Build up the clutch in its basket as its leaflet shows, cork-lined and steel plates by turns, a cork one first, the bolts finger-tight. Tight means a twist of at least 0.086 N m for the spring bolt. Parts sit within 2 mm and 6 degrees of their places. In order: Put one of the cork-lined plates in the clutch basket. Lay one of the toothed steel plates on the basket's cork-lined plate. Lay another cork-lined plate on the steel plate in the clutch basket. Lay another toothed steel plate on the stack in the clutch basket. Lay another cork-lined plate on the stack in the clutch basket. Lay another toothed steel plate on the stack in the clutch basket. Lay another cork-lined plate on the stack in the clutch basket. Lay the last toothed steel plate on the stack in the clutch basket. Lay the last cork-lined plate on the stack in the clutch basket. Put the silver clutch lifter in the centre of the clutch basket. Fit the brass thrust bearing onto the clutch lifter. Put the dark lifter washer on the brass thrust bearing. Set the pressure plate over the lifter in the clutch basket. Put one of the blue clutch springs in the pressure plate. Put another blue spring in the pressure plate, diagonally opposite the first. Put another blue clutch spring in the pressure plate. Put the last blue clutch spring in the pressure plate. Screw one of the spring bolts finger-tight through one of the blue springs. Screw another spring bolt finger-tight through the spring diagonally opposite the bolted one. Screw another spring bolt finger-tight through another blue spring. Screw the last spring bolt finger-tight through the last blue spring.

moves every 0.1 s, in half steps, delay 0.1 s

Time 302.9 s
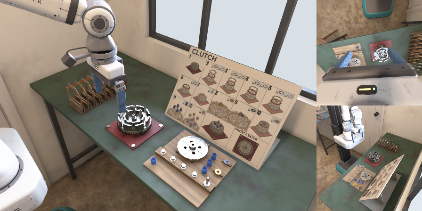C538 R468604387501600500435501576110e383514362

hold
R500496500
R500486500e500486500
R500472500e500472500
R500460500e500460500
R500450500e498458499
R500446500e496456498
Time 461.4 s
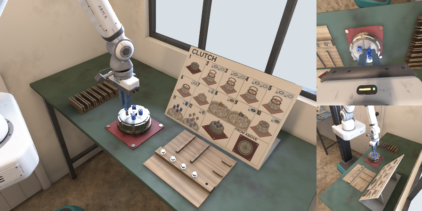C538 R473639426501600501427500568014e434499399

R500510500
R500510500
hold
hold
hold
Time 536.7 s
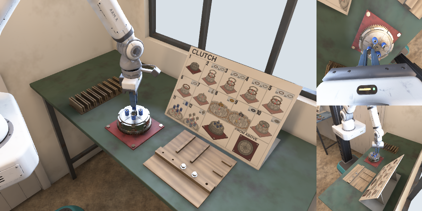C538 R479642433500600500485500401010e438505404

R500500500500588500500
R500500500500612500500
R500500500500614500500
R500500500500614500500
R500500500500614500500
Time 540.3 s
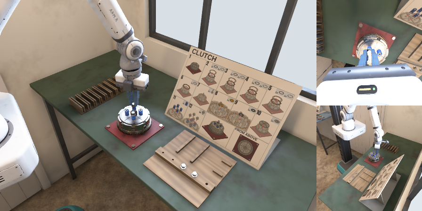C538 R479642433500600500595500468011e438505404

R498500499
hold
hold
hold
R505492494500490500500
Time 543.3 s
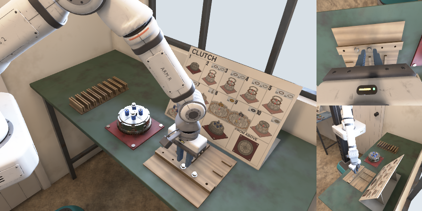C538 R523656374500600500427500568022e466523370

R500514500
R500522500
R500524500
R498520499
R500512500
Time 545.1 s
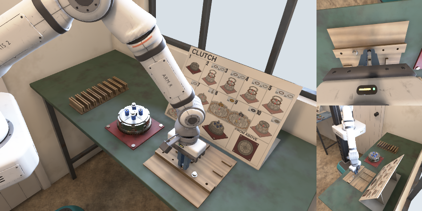C538 R523659374500600500427500568010e468526370

R474446534500458500500
R459444556500430500500
R448448573500408500500
R441448583500396500500
R437448586502394501500
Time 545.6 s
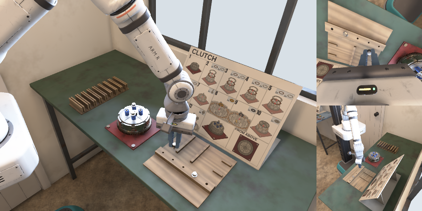C538 R514646387501600500402501520010e460515376

R437450586501392503500
R437458586502392501500
R436470590502392501500
R432484592502392501500
R435500591500396500500
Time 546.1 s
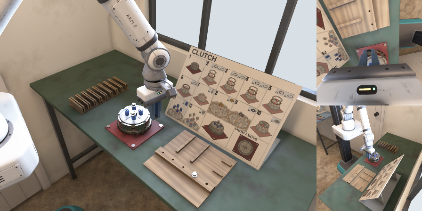C538 R500636407500600500421500439010e446504387

R440510585500404500500
R454512565502428501500
R469510541502454501500
R486506518502478501500
hold
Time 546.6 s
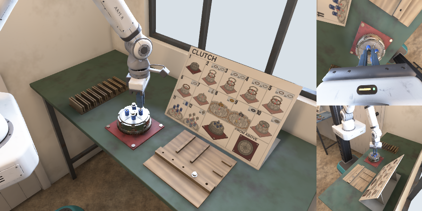C538 R486638426500600500483500401010e440503398

hold
R500500500500500500500
hold
R500506500
R502510501
R502516501
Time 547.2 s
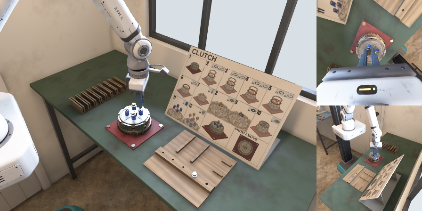C538 R486638426500600500485500401010e440503399

R500518500501500498500
R498516499
R500510500
R500504500
hold
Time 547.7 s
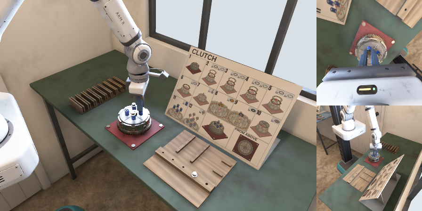C538 R486642426500600500485501401010e442505400

hold
R500504500500546500500
R500504500500592500500
R500502500500618500500
R500502500500620500500
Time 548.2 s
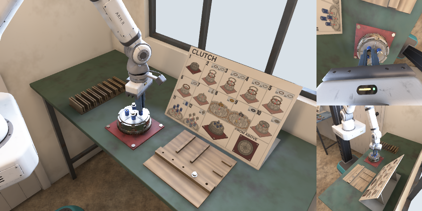C538 R486642426501600501456501410010e442505400

R500502500500620500500
R502502501500620500500
R502502501500620500500
R502502501500620500500
R502502501500620500500
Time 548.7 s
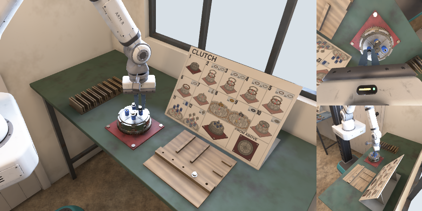C538 R486642426501600500400501492010e442505400

R502502501500620500500
R504500502500620500500
R504500502500622500500
R504500500500622500500
R504500500500620500500
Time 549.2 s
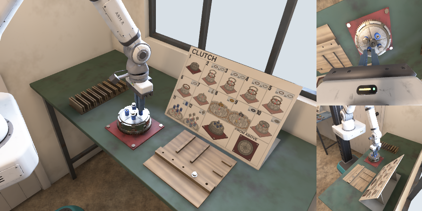C538 R485642426501600500452500588010e442505400

R504500500500620500500
R504500500500620500500
R504500500500620500500
R505500498500620500500
R505498498500620500500
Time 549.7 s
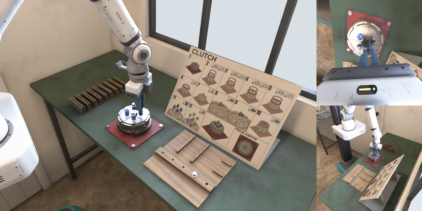C538 R485642426500600500551500586010e442506400

R503498497498620499500
R503498497498622499500
R503498497498622499500
R503498497498620499500
R503498497498618499500
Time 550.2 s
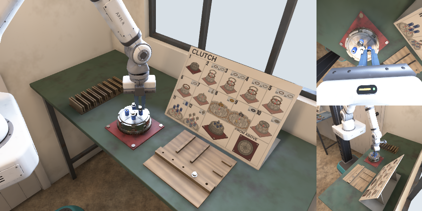C538 R486642427500600500600500509010e442506400

R502498496498608499500
R502498496498594499510
R502498496500558500509
R501498498500524500500
hold
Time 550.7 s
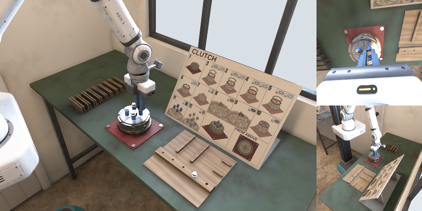C538 R486642426500600501573501431017e442506400

R500498500
hold
hold
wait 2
R500500500500454500500
R500500500500408500500
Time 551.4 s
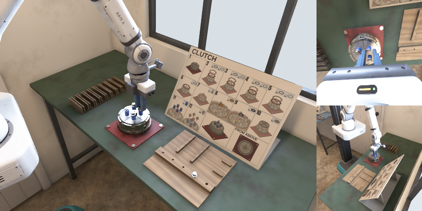C538 R486642426500600501572500431019e442505400

R500500500500384500500
R500500500500382500500
R500498500500382500500
R500498500500382500500
R500498500500382500500
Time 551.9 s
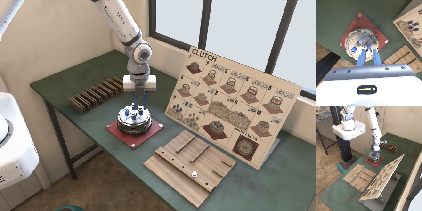C538 R486642426500600500600500506019e442506400

R498500499500380500500
R500500500500380500500
R500500500502382501500
R500500500502382501500
R498500499500382500500
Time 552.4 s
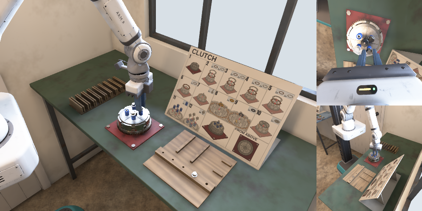C538 R486642426501600500536500593019e442505400

R500498500500382500500
R500498500500382500500
R501500498500380500500
R500500500500380500500
R500500500500382500500
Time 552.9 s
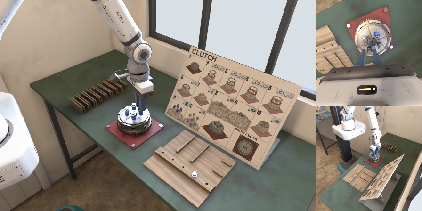C538 R486642426500600500446500584019e442505400

R500500500500382500500
R498500499500382500500
R500498500500382500500
R500498500500382500500
R500500500502380501500
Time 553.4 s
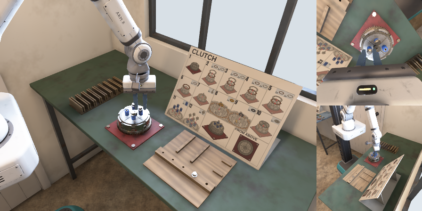C538 R486642426500600500400500496019e442505400

R500500500502380501500
R500500500501384498500
R500498500501402498500
R498498499500426500480
R500500500500458500500
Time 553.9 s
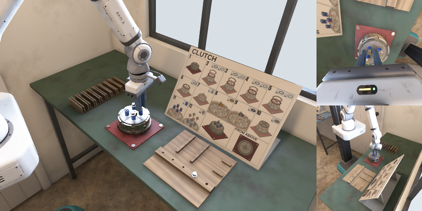C538 R486642426501600500458501409019e442505400

hold
hold
hold
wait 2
R500500500500546500500
R500500500500592500500
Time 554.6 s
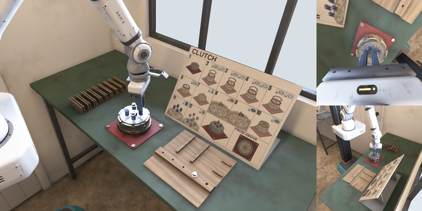C538 R486642426500600500476500403010e442505400

R500500500500616500500
R500500500500618500500
R500500500500620500500
R502500501500620500500
R501500503500618500500
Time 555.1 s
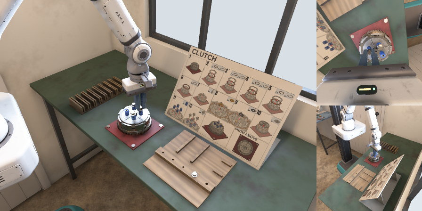C538 R486642426501600500412501452010e442505400

R502500501500618500500
R504500502500618500500
R504500502500618500500
R504500502500620500500
R504500502500620500500
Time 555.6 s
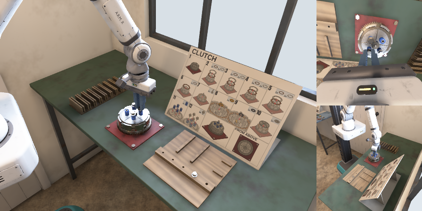C538 R485642426500600500420500560010e442505400

R504500500500618500500
R504500500500618500500
R504500500498618499500
R505500498498620499500
R505500498499620497500
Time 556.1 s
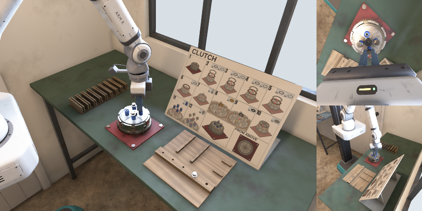C538 R485642426500600500501500600010e442505400

R505500498499618497500
R505500498498618499500
R503500497498618499500
R503500497498620499500
R503500497498620499500
